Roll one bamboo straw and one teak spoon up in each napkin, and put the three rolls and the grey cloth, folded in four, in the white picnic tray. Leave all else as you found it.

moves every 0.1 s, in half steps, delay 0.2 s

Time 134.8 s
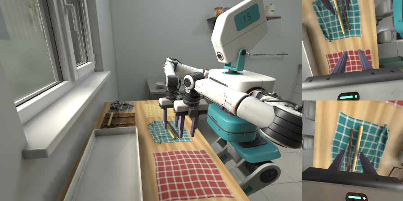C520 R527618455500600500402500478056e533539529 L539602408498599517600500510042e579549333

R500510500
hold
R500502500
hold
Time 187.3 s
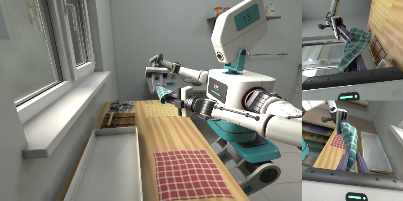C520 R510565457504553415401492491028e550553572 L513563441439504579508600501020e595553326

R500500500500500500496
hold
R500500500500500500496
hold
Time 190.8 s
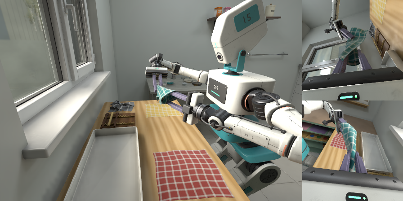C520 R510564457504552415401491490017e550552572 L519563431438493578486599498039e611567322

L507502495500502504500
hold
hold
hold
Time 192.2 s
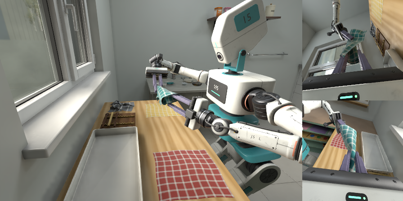C520 R510565457504553415401492490017e550553572 L522565429441489580480598498039e615565322

R502500500502500474500 L498502496500500502500
R504500500503500470500 L499502494500500504500
R504500500503500468500 L501502494500500504500
R504500500503500470500 L501502494500500504500
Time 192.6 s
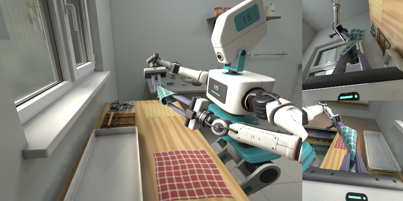C520 R510565457511553416401505490017e547553569 L522565429441488580478598498039e615565322

R502500500505500470500 L499502492499500506500
R502500498505500470500 L499502492499500508500
R504500500503500470500 L499502490499500508500
R504498500503500470500 L497502490499500508500
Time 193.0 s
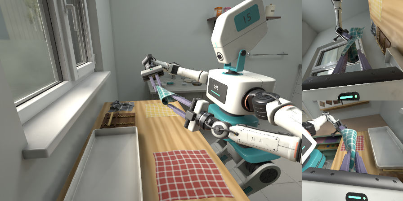C520 R511565458523551417405528491017e544553565 L522566427441486580475597498039e616565322

R502498500503500470500 L497502490497500508500
R502500498503500470500 L497500488499500510503
R504500500503500472500 L495500484499500514500
R504498500503500472500 L494500479496502518505
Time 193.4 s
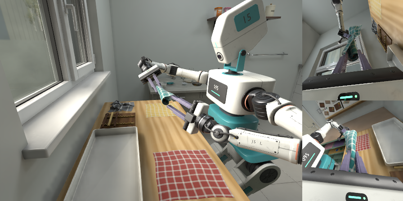C520 R512565457536545419415552492017e541554561 L521566425442483580468595497039e616565322

R502498500503502472500 L492502477496502520500
R502500500503500472500e495500489 L492502477496504520507
R502500500503500472500 L492500477496504522500
R502498500503500472500 L494498477496504526500
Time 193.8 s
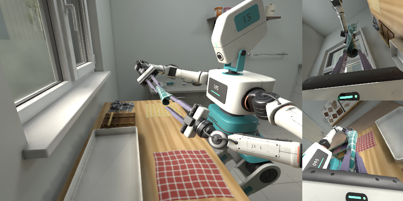C520 R512564457545538419429570494017e539556558 L520566420446478581456590495044e616566322

R504498500503500472500 L494498479496502526500
R502498500502500474500 L494498481496502526504
R502500500502500474500 L495496486495502528500
R502498500502500474500 L495496489495502528500
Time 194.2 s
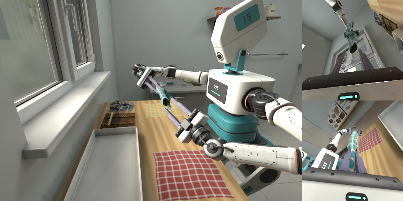C520 R513564458551530420443582495017e537557555 L519566416452472583442582494046e613567322

R504498500502500474500 L497498494495502528500
R502500500502500474500 L496498498497502530500
R502498500502500474500 L496496500497502530500
R502498500502500474500 L498496500495500532504
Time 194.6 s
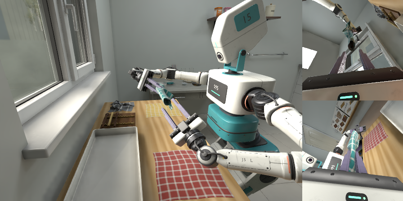C520 R513564458557520420463593497017e536560554 L518565413461465585425565493050e609570323

R504500500502500474500 L500496500495500534500
R504498500500500474500 L500494502495502536500
R502498500500500474500 L500496502495500536500
R502498500502500476500 L502496502495500536500
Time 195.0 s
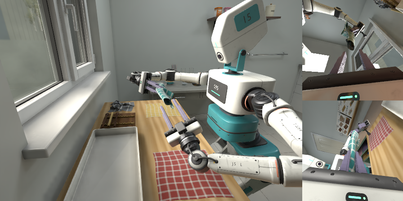C520 R514564458560510421483598499017e536563553 L517565413471459587411544492052e603573324

R502498500502500476500 L502496502495500538500
R502498500502500474500 L502496502497500538500
R502500500502500474500 L502498502497500536500
R504498500502500474500 L504498500497500534503
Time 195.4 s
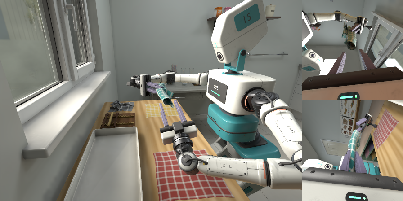C520 R514563458561499421502600500017e536566553 L518564413484457589402517491054e596577326

R504498500502500474500 L504498500497500534500
R502498500502500476500e503504506 L504500500497500534504
R502500500502500476500 L504500500497500534500
R504498500502500474500 L504500500497500534500
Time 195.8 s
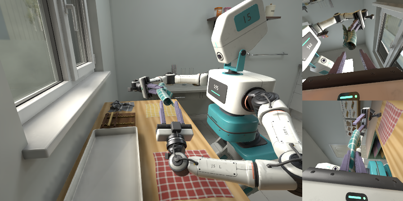C520 R515563458560489421520598502017e537569554 L518563413495456590401493491054e591580328

R502500500502500474500 L504500502497500534500
R502498500502500476500 L502498500497500534500
R504498500502500476500 L502500500497500534500
R502498500502500476500 L504500500497500532503
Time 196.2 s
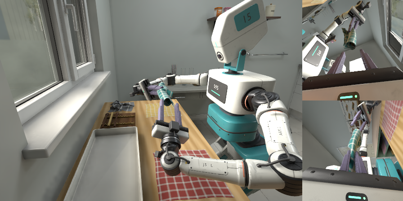C520 R516563458556478420541591504017e538571556 L519563414508459591407464491058e585581331

R502500502502500476500 L504500500497500532500
R502500500502500476500 L504500500497500534500
R502498500502500476500 L502500500497500534500
R502498500502500478500 L502500500497500532500
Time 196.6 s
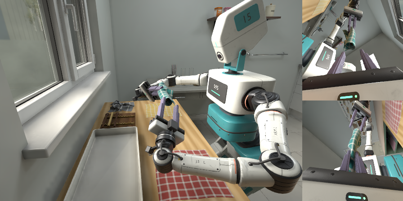C520 R516562458551470420557582505017e540574559 L520563413518464592420441492058e581582333

R502500500502500478500 L504500502497500532500
R502500500502500478500 L504498502497502532500
R504498500502500478500 L502500500497502532500
R502498500502500478500 L502500500499500534503
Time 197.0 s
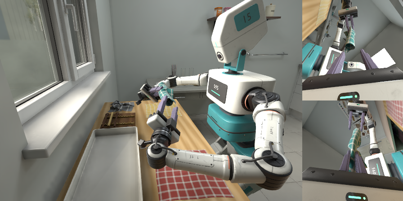C520 R517562458545462419571571507017e542576561 L520563414526472592437422494061e577582336

R502500500502500480500 L504500500499500534500
R502500502502500480500 L504500500497500532500
R502500500502500480500e509496513 L502500500497500532500
R502498500502500480500 L502500500497502532500
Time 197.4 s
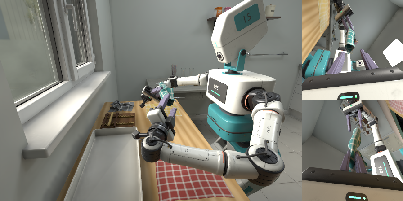C520 R517562458538457418581558507017e544577564 L521563414533481593459409496061e573581338

R502498500502500482500 L502500500497502532500
R502500500502500482500 L502500500497500532500
R502500500502500482500 L502498500497500532500
R502500500501500484500 L502500500497502530500
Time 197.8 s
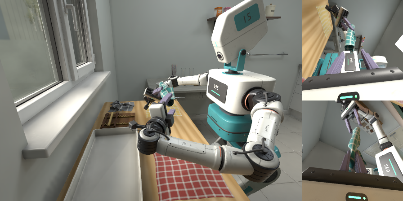C520 R518562458531453418589545508017e546577567 L522563414537492593483401498064e570579339

L502502500498502518500
R500500500500498498500 L500500500499500506500
hold
R500500500500500500500
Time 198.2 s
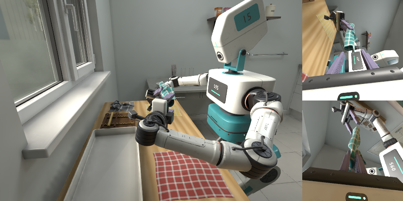C520 R518562458526450417593535508017e548578569 L522563414538501592503400500064e569577340

L500500500500500502500
R500500500501500492500 L502500500499500514500
R502498500501500486500 L502500500498500526500
R502500500501500486500 L502500500495502532500
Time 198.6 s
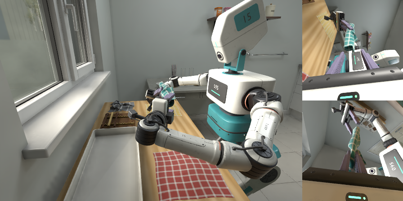C520 R518562458526451417593535509017e548578569 L522563414538502593505400500064e569577340

R500500500501500486500 L500500500495502532500
R500500500501500486500 L500498502497502532500
R502500500501500488500 L500498502497502532500
R500500500501500488500 L498500504495502532500e498482498
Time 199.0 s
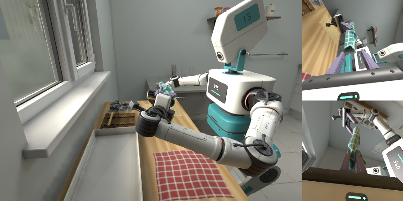C520 R518562458521449417597524509017e550578571 L522563414537513592526404503064e568575340

R500500500501500488500 L498498504495502532500
R502500500501500488500 L500498504495502532500
R502500500501500488500 L497498506495504532500
R500498502501500490500 L495496506495504530500
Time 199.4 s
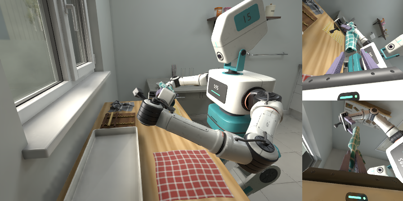C520 R518562458516448416598515509017e551578573 L522563415534525591549413505064e568572339

R500500500501500490500 L497494508495504530500
R500500500501500490500 L497494508493502531500
R500500500501500490500 L497494508493502531500
R502500500501500490500 L497492510493502530500
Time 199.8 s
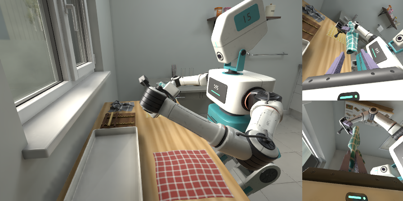C520 R518562458511447416599506510017e553579574 L521562416529536589569428506064e568570339

R500500500501500490500 L499492510493504530500
R500498500501500492500 L499490510493504531500
R502500500501500492500 L499488512493502531500
R500500500501500492500 L499488512491502529500
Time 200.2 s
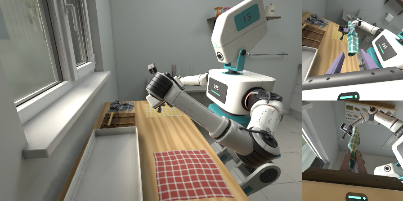C520 R518562458507447415600498509017e554579576 L521561418521547586584446508064e568567339

R500500500499500492500 L501490512491502529500
R500500500501500492500 L501488514491502531500
R500500500501500492500 L503486514491502529500
R500498500501500494500 L505486516491502529500
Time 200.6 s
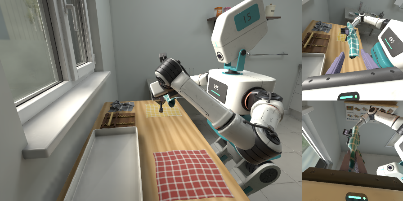C520 R518562458504447415599492509017e555579576 L521558421511556582594469509064e568564339

R500500500501500494500 L505486516491500529500
R502500500501500494500 L507486515491500529500
R502500500501500494500 L509486515491500529500
R500500500500500496500 L509488515494500526500e513486491
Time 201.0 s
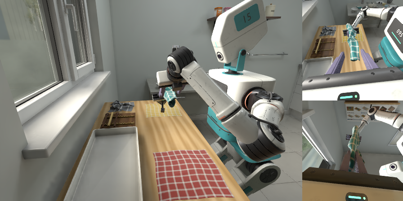C520 R518562458501448415599487509017e556579577 L521555424498563578599492510064e569562338

R500500500500500498500 L507490513494500522500
R500500500500500498500 L505492511495500516500
L503494506497500510500
hold
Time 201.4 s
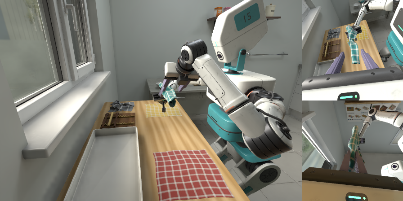C520 R519562458499448415598484509017e557578578 L523553427486565575599511510064e571559336

L502500500500500502500
hold
hold
L496500502499500494500
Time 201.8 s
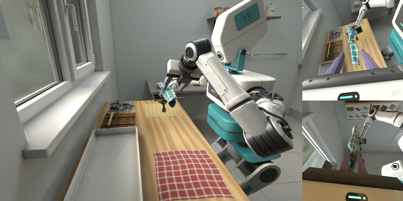C520 R519562458499448415598483509017e557578578 L524552428481566573598518509064e572558336

L493502505495498486500
L491502511494498479500
L489504515494500475500
L488506517493500469500
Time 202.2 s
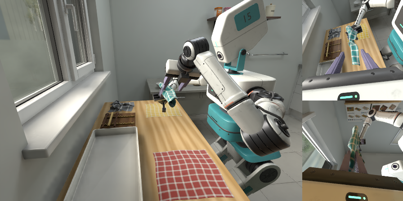C520 R519562458499448415598483509017e557578578 L523552429484568572599513510064e569557338

L486510519489500467500
L488512521489502467500
L492516521491502469500
L494518520492502473500
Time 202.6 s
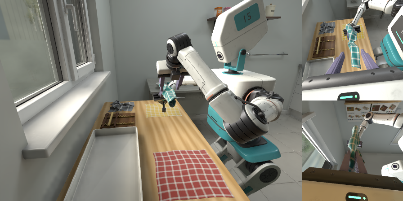C520 R519562458499448415598483509017e557578578 L521553432498573568599494509064e560553347

L496518520492502475500
L498520520494502477500
L500522522494502479500
L504522520494502479500
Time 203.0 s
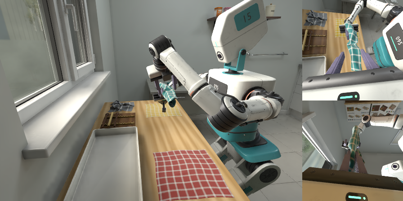C520 R519562458499448415598483509017e557578578 L519556436517576563596472509064e553551356

L508522521496502482500
L508522519497502486500
L507518515497502490500
L505512511497502494500
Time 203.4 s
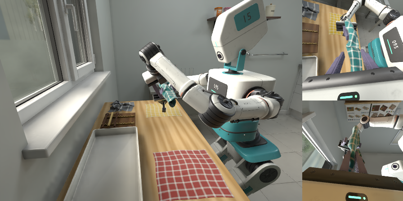C520 R519562458499448415598483509017e557578578 L520562442532574559589455509064e549552363

L505510509
L504506504500500498500
hold
L500500500500500500500
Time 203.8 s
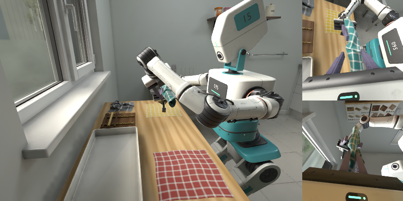C520 R519562458499448415598483509017e557578578 L521565444537574557586450508064e547553365

hold
L500498500500500500496
hold
L500500500
hold
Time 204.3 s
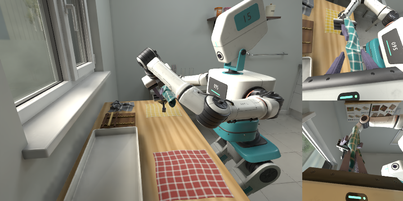C520 R519562458499448415598483509017e557578578 L521565444537573557586450508064e547553365

L500500500500500500496
hold
L500500500500500500496
hold
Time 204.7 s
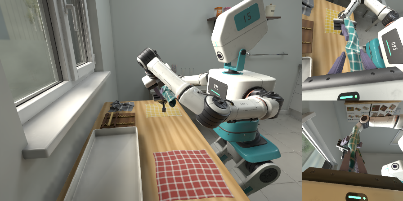C520 R519562458499448415598483509017e557578578 L521565444537573557586450508056e547553365

L500500500500500500496
hold
L500500500500500500496
hold
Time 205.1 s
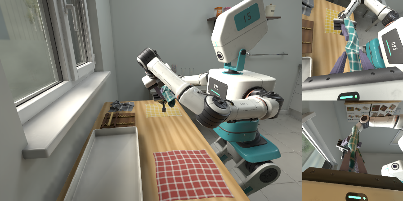C520 R519562458499448415598483509017e557578578 L521565444537573557586450508048e547553365

L500500500500500500496
hold
L500500500500500500496
hold
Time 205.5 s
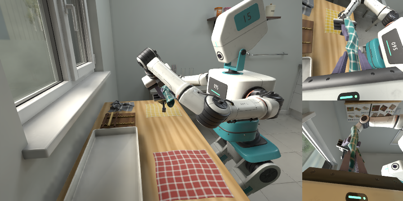C520 R519562458499448415598483509017e557578578 L521565444537573557586450508040e547553365

L500500500500500500496
hold
L500500500500500500496
hold
